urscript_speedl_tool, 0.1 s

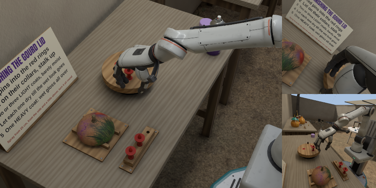R -31 982 927, -2 100 8, -87 -6 49, 46, tips 21 33 177, 34 100 178, 9 100 178, -14 57 94, -30 55 85. Base. Camera 1920, 0 74 67, 100 0 0

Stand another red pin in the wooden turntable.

speedl(in_tool([0.185, -0.145, 0.015, -0.03, 0.06, 0.01]), a=5)
rq_move(170)
set_thumb([0.000, 0.000, 0.000])
set_index([0.000, 0.000, 0.000])
set_middle([0.000, 0.000, 0.000])
set_ring([0.000, 0.000, 0.000])
set_little([0.000, 0.000, 0.000])
set_base([0.000, 0.000, 0.00])
